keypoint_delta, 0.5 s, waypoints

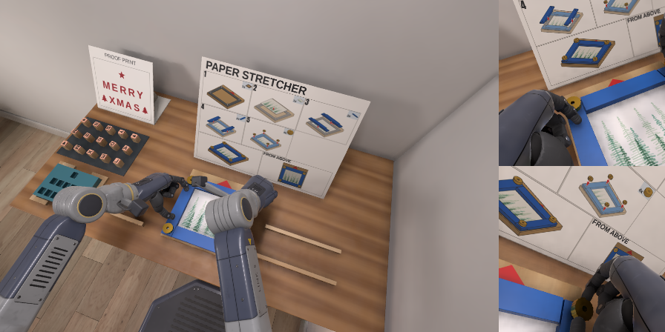R 32 623 225, 0 100 0, 56 0 83, 11, tips 18 28 107, 17 64 108, 7 45 63, -10 42 56, -22 42 51. L -168 623 217, 39 91 -16, -32 -2 -95, 45, tips 14 -6 124, 15 -89 124, 7 -43 74, -10 -40 66, -21 -39 59. Base. Camera 1470, 3 88 47, 100 -4 0

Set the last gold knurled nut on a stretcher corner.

R500512500506500509493500491t500503499i501494498m500499500r500499501l500500500 L501511498503501504499501495t499497500i500499501m500500500r500500500l500501500 B500500500
